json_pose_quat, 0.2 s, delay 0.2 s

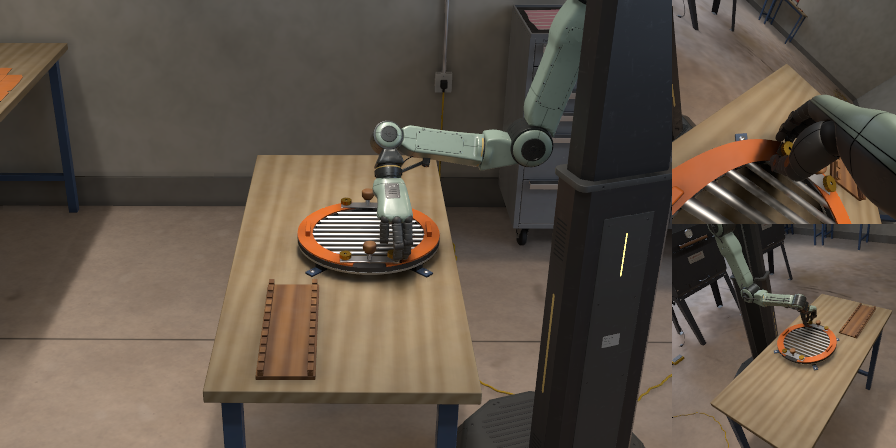R 80 437 71, -1 0 -100, -97 25 1, 30, tips 23 36 148, 31 80 150, 10 89 152, -13 48 79. Base. Camera -1754 1203 1140, 85 -28 -45, -32 -95 0
{"arm": {"position": [0.080, 0.437, 0.071], "rotation": [0.002, 0.614, -0.789, -0.004], "gripper": 0.030, "thumb": [0.023, 0.036, 0.148], "index": [0.031, 0.080, 0.150], "middle": [0.010, 0.089, 0.152], "ring": [-0.013, 0.048, 0.079]}, "base": [0.000, 0.000, 0.000]}

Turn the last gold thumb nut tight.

{"arm": {"position": [0.072, 0.475, 0.070], "rotation": [0.000, 0.612, -0.791, -0.001], "gripper": 0.028, "thumb": [0.020, 0.032, 0.148], "middle": [0.008, 0.078, 0.148]}, "base": [0.000, 0.000, -0.001]}
